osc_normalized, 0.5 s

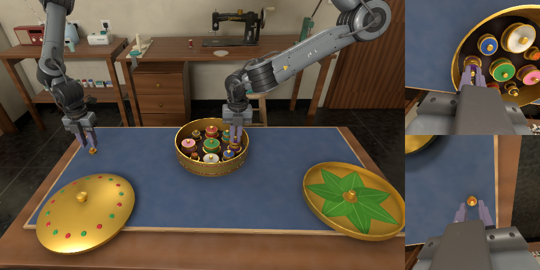R 131 -387 55, 0 0 -100, 0 -100 0, 28. L 118 147 75, 0 0 -100, 0 -100 0, 11. Base. Camera 793 72 596, -80 -5 -60, -4 100 -3

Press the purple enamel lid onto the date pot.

[-0.003, 0.009, -0.101, 0.000, 0.000, 0.000, 0.40, -0.003, -0.002, -0.102, 0.000, 0.000, 0.000, 1.00, 0.000, 0.000, 0.000]
